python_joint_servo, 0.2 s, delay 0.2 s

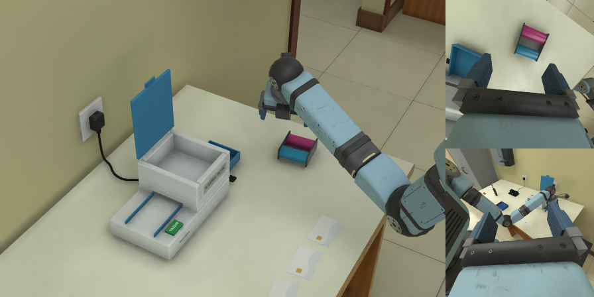R joints 35 23 -23 130 -87 62 -23, 428 -61 536, 0 100 -7, 100 1 4, 94. L joints 30 -7 24 85 -1 -94 131, 689 361 152, 35 -17 -92, -48 -88 -2, 94. Torso joints 431. Camera -639 880 1217, 74 -20 -64, -26 -97 1
right.servo_j([0.607, 0.404, -0.400, 2.272, -1.513, 1.083, -0.399])
right.gripper.move(0.094)
left.servo_j([0.525, -0.129, 0.414, 1.479, -0.021, -1.640, 2.282])
left.gripper.move(0.094)
torso.move(0.431)

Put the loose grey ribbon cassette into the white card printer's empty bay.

left.servo_j([0.498, -0.115, 0.364, 1.351, 0.033, -1.579, 2.179])
